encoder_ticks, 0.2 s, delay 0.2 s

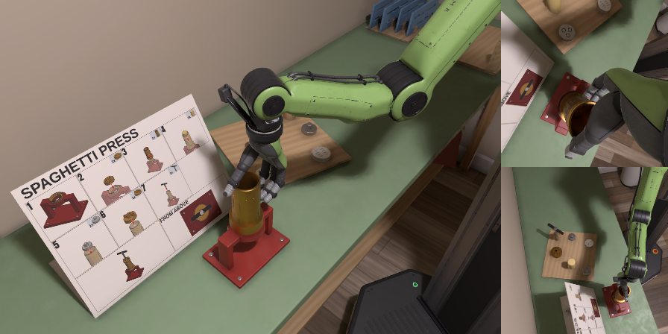R joints 28 0 81 -108 159, 568 -172 196, 56 22 -80, -75 -29 -60, 82, tips 15 -4 125, 21 94 125, 4 93 125, -13 89 122. Torso joints 899. Base. Camera 755 366 796, -25 -68 -68, -94 35 -1
2362,2049,2965,814,3853,82,15,-4,125,21,94,125,4,93,125,-13,89,122,899,0,0,2048

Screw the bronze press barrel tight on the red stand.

2385,2078,2929,832,3305,93,15,-8,124,21,103,125,4,102,125,-13,102,122,899,0,0,2048
